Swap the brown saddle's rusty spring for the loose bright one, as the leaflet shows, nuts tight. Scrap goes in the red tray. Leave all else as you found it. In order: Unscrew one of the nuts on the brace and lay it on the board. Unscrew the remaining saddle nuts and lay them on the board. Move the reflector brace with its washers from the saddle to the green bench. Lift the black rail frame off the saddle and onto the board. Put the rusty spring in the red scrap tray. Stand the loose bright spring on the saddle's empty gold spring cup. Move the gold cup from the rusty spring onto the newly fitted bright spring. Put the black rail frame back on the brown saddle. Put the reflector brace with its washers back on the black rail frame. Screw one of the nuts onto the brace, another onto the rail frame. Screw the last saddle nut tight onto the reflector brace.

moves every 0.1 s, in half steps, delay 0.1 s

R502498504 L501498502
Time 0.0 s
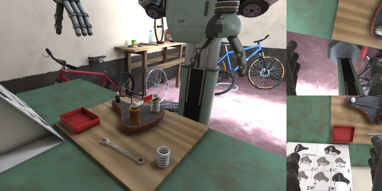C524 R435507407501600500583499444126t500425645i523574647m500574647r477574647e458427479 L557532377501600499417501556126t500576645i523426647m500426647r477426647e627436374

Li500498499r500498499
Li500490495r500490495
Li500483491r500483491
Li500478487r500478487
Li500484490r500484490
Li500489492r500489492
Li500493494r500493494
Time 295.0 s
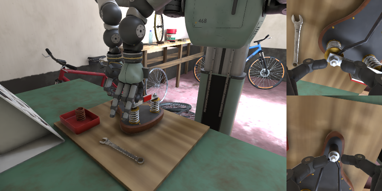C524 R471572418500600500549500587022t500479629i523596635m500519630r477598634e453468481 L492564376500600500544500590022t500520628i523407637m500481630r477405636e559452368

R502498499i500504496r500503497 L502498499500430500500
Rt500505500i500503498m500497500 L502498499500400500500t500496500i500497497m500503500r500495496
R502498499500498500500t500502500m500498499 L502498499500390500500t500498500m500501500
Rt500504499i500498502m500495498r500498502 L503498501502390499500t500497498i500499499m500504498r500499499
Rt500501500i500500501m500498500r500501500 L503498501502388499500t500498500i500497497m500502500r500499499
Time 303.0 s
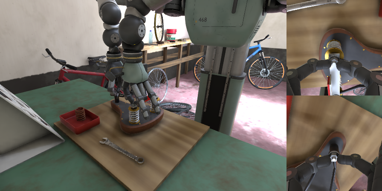C524 R471572418500600500529500596009t500486629i523590639m500512631r477589639e453467481 L492564376500600500446500584007t500513629i523407636m500488630r477407636e559457364

R504500498500604500500t500510494i500503498m500484491e500510500 L504500498499604503500m500507497e496486513
R502500499498604501500 L504500500499596503500
R502500499498602501500t500510494i500502499m500484491r500497502 L504500500500584500500m500506497
R502500499500576500500 L504500500500552500500t500499499m500502499
R500500500500548500500t500511493i500499501m500482489r500497502 L504500500500522500500t500501500m500499500
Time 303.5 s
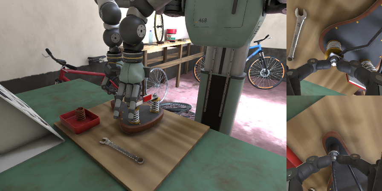C524 R471572418500600499594500534007t500486629i523593638m500511630r477586641e453470482 L492564376500600500535500594007t500513629i523408637m500488630r477408637e559452367

R502500499500532500500e501500497 L504500500500506500500
R502500499500526500500t500512492i500498501m500480487r500497501 Lt500502500m500499500
R502502499500516500500 Lm500498500
Rt500513491i500499501m500479486r500498501 Lt500504500m500496500
R501502502t500514490m500478485r500497501 Lt500507500i500497498m500494500r500496498
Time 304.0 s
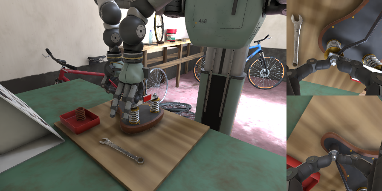C524 R471571418500600500600500504008t500486629i523588640m500512631r477582643e453470482 L493564376500600500544500590010t500514628i523408637m500486630r477408637e559451368

Li500493495r500493495
Li500492494m500497501r500492494
Rt500513491i500501499m500479486r500499501 Li500493494r500494495
Rt500507496m500489494 L502500499500470500500r500496496
Rt500499500i500499500m500499500r500501500 L500500500500426500500t500498500i500497497r500497497
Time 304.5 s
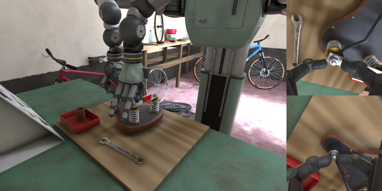C524 R471571418500600499600500504008t500486629i523588641m500512631r477579644e453470482 L492564376500600500544500590022t500520628i523401632m500481630r477400632e559451368

Ri500501499m500501500 L500498500500398500500t500496501m500504500
Ri500503498 L502498499500388500500t500498500i500499499m500502499r500499499
Rt500498500m500502500 L503498501502388499500t500497499i500503503m500505498r500503503
R503500501t500497500 L503498501502390499500t500498500i500499500m500502500r500499500
Rt500495500m500505500 L503498501499388498500t500500499i500500501m500502500r500500501
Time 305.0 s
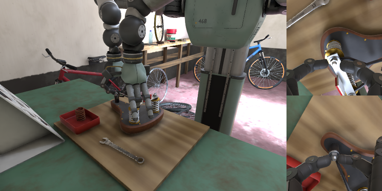C524 R471572418500600499600500504010t500485629i523584643m500513631r477580645e453471482 L492564376499600500459499591017t500518628i523398629m500483630r477398630e560458363

R503498501m500505500 L503498501499390498500t500498499i500503502m500505498r500502502
Rm500504500 L502498499502390499500t500499501i500500499m500502501r500499499
Rm500501500 L504500500502390499500t500496501i500498498m500504501
Ri500505497r500503498 L503500501502416499500m500499501
Rr500512493 L503498501500458500500t500496500i500498499r500499499e496502504
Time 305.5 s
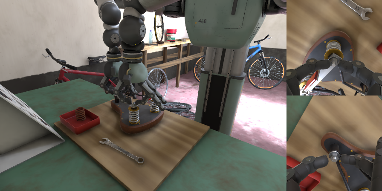C524 R471572418500600500600500503020t500481629i523584643m500518631r477580644e453471482 L492564375499600500400499510012t500516629i523399630m500486630r477398630e561467359

Ri500511493m500499500r500514492 L501498502500486500500t500496500m500498500
Ri500514489m500501500r500513492 L504498503500496500500t500496500e494488510
R503498501500482500500t500498500i500511491m500502500r500512491 L504500500t500496500
R502498499501452502500t500501500m500499500r500510492 Lt500501500m500501500
R502498499501434502500i500508493m500499500 L504500500t500499498i500502502m500505498r500500499
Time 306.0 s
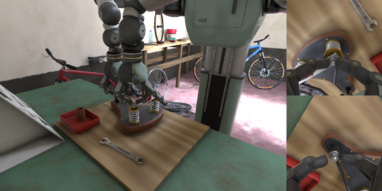C524 R471572418500600500600500509020t500480629i523595636m500518631r477595635e453470482 L492564376500600500401500490009t500511629i523397629m500485631r477399631e560466359

R504498500500428500500t500503499i500506495m500495498r500503498 Li500504503r500502502
R504498500500428500500t500502500i500507494m500498500r500502498 Lt500498498i500505504m500505498r500503502
R503498501501428502500m500498499e501490493 Li500504504r500502502
R503498501501428502500t500503499i500501499m500496498r500498501 Li500506505
R502498499500428500500t500499500i500502498m500500501r500502498 Li500506505r500504503
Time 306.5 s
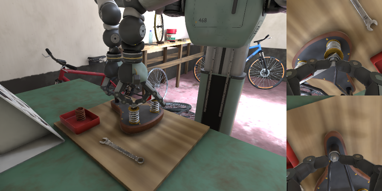C524 R471572418500600500573500568016t500482629i523601631m500516630r477601631e453469481 L492564376500600500401500490008t500512628i523402633m500487630r477403634e560466359

R503498501502426499500t500501499i500501499m500497499r500503498 Li500504503r500502502
R503498501500424500500t500501501i500503497m500500502r500505496e503488492 Li500501500
R503498501500444500500t500504501m500496501 Li500499499r500501501
Rt500505501m500496501 Li500501500r500501500
R503498501501496502500t500505500m500495500 Li500502502r500500499
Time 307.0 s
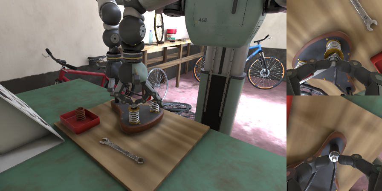C524 R471572418500600500518500598012t500484629i523600632m500513630r477602630e454466481 L492564376500600500401500490008t500512628i523407637m500487630r477404635e560466359

Rt500505500m500501500
R502498499500500500500t500501498i500503498m500496498
Rt500502497i500501499m500494496r500498501 Li500498498
R503500501i500499501m500493496r500497503 L503500501500504500500i500496497
R503500501500498500500m500493497 L504500500500520500500i500495496r500494496
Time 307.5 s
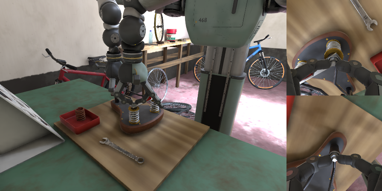C524 R471572418500600500516500599008t500487629i523601631m500512631r477601630e454466481 L492564376500600500401500490008t500512628i523408638m500487630r477409638e560466359

Rt500503499i500496503m500493497 L504500500498544501500r500494495
R504498498i500498502m500492497r500499500 L504500500498574501500i500496496r500494495
Rt500504498m500492496r500499501 L504500500498596501500r500495496
Rt500505498i500497502m500491495r500498502 L504500500499604503500
R504500498498510501500t500505497i500498502m500490494r500495503 L504500500501608502500
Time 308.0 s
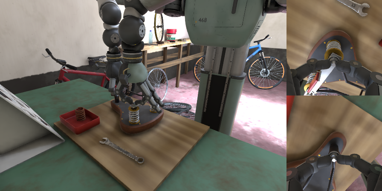C524 R471572418500600500515500599007t500486629i523598633m500511631r477597634e454466480 L492564376500600500408500540008t500512628i523406636m500487630r477407637e560462361

R504500498498548501500t500506497m500489494r500497502 L504500498500608500500
R502500499500584500500i500497502m500488494r500498501 L504500498498608501500e497486513
R502500499500602500500t500507496i500498501m500487492r500496503 L504500498499606503500e499500503
R504500498500606500500 L504500498501604502500
R502500499500608500500t500508495i500497502m500485491r500494504e498510501 L504500498501598502500
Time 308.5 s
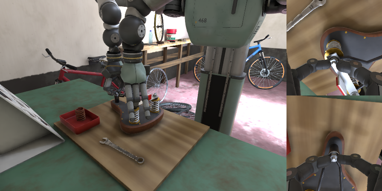C524 R471572418500600500562500579009t500486629i523593637m500512631r477594636e453468481 L492564376500600500485500599008t500512628i523407637m500487630r477405635e559457364

R500500500500602500500t500509495i500494504m500485491 L504500498498582501500t500498499i500496497m500502499
R500500500500574500500 L504500498498548501500t500499500i500499499m500501500r500499500
R502500499500546500500t500509495i500495503m500484491r500497501 L504500498500520500500t500501500i500499500m500499500
R502500499500532500500t500510494i500496502m500482490r500497502 Li500501500
R502500499500522500500 Lm500498500r500500501
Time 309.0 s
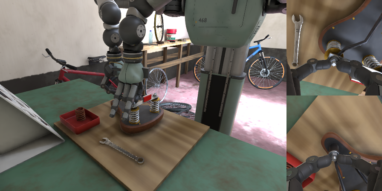C524 R471572418500600500599500514008t500486629i523588640m500512631r477587640e453470482 L492564376500600500544500590008t500513628i523407637m500487630r477405635e559452367

R503502501500512500500t500511493i500496502m500481488r500497502 Lt500502500i500501501m500498500
R501502502 Lt500504500i500502502m500496500
R501502502500502500500t500512492i500497502m500479486 Lt500508500i500499499m500495500r500498498
Ri500497502r500498501 Li500493495m500496501r500495495
Lt500505501i500495496m500497501r500493494
